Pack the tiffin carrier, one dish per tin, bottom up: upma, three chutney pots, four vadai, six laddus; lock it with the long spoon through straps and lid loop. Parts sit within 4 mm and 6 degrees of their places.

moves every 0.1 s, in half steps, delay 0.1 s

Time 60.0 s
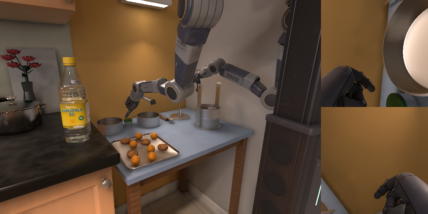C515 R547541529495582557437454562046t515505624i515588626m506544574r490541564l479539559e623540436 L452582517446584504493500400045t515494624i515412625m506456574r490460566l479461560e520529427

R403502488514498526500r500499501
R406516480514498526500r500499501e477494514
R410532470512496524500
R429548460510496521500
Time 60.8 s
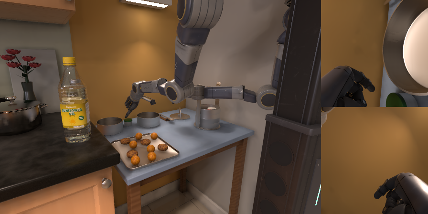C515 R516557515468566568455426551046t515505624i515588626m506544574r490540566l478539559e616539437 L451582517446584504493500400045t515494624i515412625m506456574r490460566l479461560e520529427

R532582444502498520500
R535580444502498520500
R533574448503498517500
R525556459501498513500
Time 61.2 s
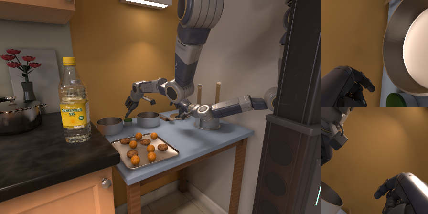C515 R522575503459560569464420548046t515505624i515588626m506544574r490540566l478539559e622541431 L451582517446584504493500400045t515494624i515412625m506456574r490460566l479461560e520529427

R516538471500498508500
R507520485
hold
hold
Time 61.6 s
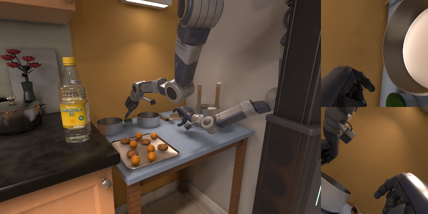C515 R524583498455557569468418547046t515505624i515588626m506544574r490540566l478539559e623541430 L451582517446584504493500400045t515494624i515412625m506456574r490460566l479461560e520529427

hold
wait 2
R503498500
hold
hold
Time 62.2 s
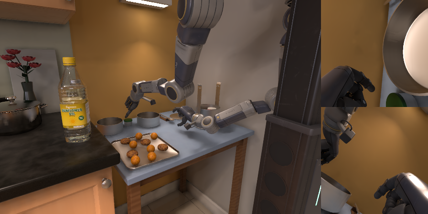C515 R524583498455557569468418547046t515505624i515588626m506544574r490540566l478539559e623541430 L451582517446584504493500400045t515494624i515412625m506456574r490460566l479461560e520529427

hold
L500524497499500501500t500495500i500505500
L500546494
L500546494t500495500i500505500
L500532497501500501500t500496500i500505500
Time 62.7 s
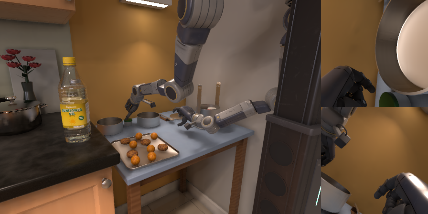C515 R524583498455557569468418547046t515505624i515588626m506544574r490540566l478539559e623541430 L451587516446584503493499400040t515491624i515416625m506456574r490460566l479461560e519529427

L501516499t500496500i500505500
L503504497i500505500
Lt500497500i500505500
Lt500496500i500501500
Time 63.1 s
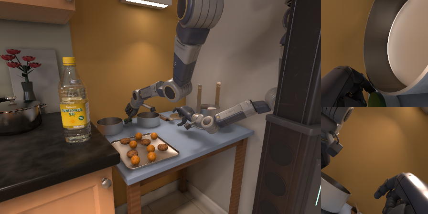C515 R524583498455557569468418547046t515505624i515588626m506544574r490540566l478539559e623541430 L451592516445584503494500400033t515487624i515421625m506456574r490460566l479461560e518528427

Lt500497500i500503500m500500499r500500499
Lt501493499i501507499m500500497r500500497l500500498
Lt501493499i501509499l501500497
L501496499t501491499i501510499m500500497r500500497
L501484499m500500497r500500497l501499497
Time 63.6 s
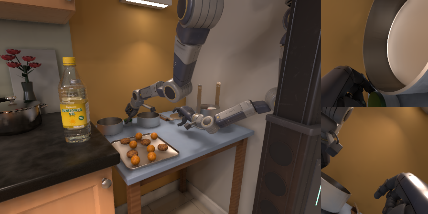C515 R524583498455557569468418547046t515505624i515588626m506544574r490540566l478539559e623541430 L451592516445584503493500400031t515485624i515423625m506456572r490460564l479461557e518528427

L501466499t500491499m501500497r500500497
L510444499500504500500m501500497r500500497l500500498
L518426499500506500500m500500497r500500497l500500498
L538414499500508500500
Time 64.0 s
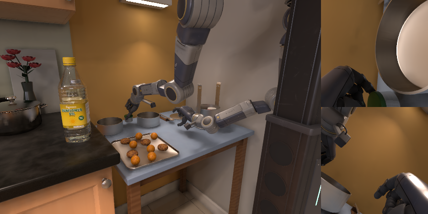C515 R524583498455557569468418547046t515505624i515588626m506544574r490540566l478539559e623541430 L452584516445584504492500400030t515485624i515424625m507456568r490460560l479460555e520529426

L559412498500508500500m500500497r500499497l500499498
L579422499500510500500
L591434499500510500500m500500497l500499498
L598444500500508500500
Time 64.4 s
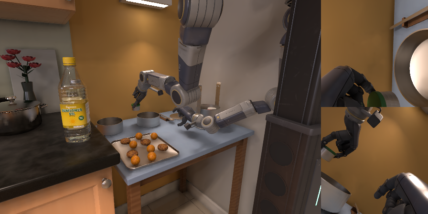C515 R524583498455557569468418547046t515505624i515588626m506544574r490540566l478539559e623541430 L466566516446584509485500401030t515485624i515424625m507456565r490459557l479459552e525532421

L602452505500508500500m500499498r499499499l500499499e534504489
L603456509499510499500
L603460512499510499500
L604462516500510500500r500498499
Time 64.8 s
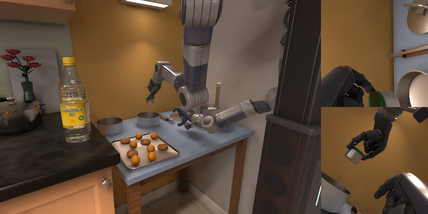C515 R525583498455557569468418547046t515505624i515588626m506544574r490540566l478539559e623541430 L488556518447584512478500403031t515485624i515424625m506455563r490459556l478458551e532534418

L606464518500510500500
L604466519500508500500
L604468522500508500500
L604468525500510500500
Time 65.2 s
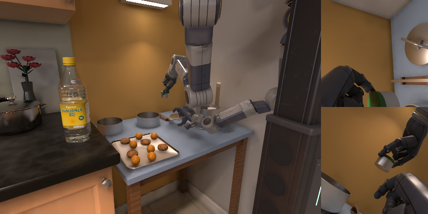C515 R524583498455557569468418547046t515505624i515588626m506544574r490540566l478539559e623541430 L511548522447584516471500404031t515485624i515424625m506455563r490457556l478458551e537533419

L606472523500510500500
L606474520500510500500e535480522
L607478516499510499500e538480519
L609486506499510499500
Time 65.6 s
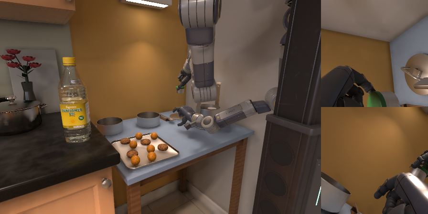C515 R525583498455557569468418548046t515505624i515588626m506544574r490540566l478539559e623541430 L534543528449584520464500407031t515485624i515424625m506455563r490457556l478458551e543530423

L606498495500510500500
L597514476503508500500
L581534460501508499500
L562556452500510500500
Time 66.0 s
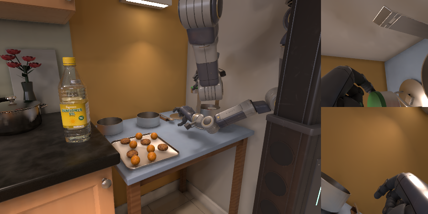C515 R525583498455557568468418548046t515505624i515588626m506544574r490540566l478539559e623541430 L557544525450584523458500409031t515485624i515424625m506455563r490457556l478458551e549528423

L546570453500510500500
L529566467
L512550483500504500500
L504528493
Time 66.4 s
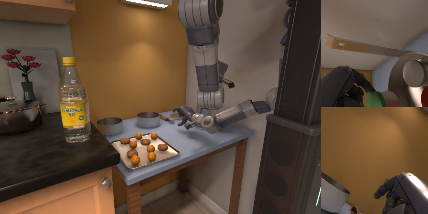C515 R525582498455557569468418547046t515505624i515588626m506544574r490540566l478539559e623541430 L566558517451584526453500412031t515485624i515424625m506455563r490457556l478458551e548533414

hold
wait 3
L499498499
L497498497
hold
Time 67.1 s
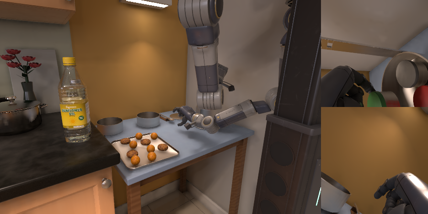C515 R525583498455557568468418547046t515505624i515588626m506544574r490540566l478539559e623541430 L566560517452584526452500412031t515485624i515424625m506455563r490457556l478458551e547534412

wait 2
Ri500501500m500500501
Rt500496501i502505501m500501512
Rt500490500i505512500m499514534
Rt500485499i506514499m499537547
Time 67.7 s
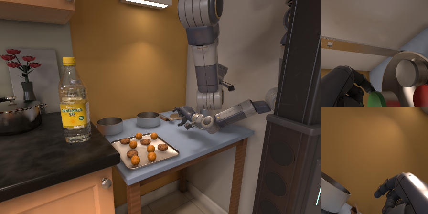C515 R525583498455557568468418548050t515503625i516592626m506543581r490540566l478539559e623541430 L566560517452584526452500412031t515485624i515424625m506455563r490457556l478458551e547534412

Rt500487498i507512498m500558538
Rm501549518
Rm501530502
hold
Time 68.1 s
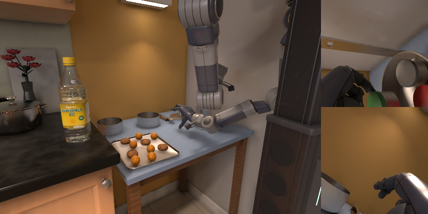C515 R525583498455557568468418548096t515489623i524605625m506600626r490540566l478539559e623541430 L566560517452584526452500412031t515485624i515424625m506455563r490457556l478458551e547534412

hold
hold
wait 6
Rt500506501i500497501m500497500 L500520500t501491500i500509499
Rt500516502i500489501m500488501 L499544501500500497500
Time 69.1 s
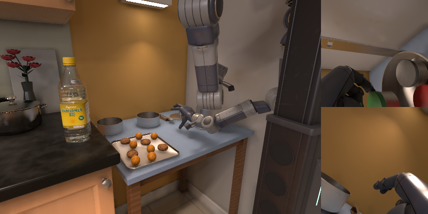C515 R525583498455557568468418548096t515488623i524605625m506606625r490540566l478539559e623541430 L566560517452584526452500412031t515485624i515424625m506455563r490457556l478458551e547534412

Rt500516501i500488500m500487500 L499554501
Rt500513500i500490499m500488500 L499552499
Rt500510500i500491500m500488500 L500538497
Rt500514500i500487500m500488500 L500524497
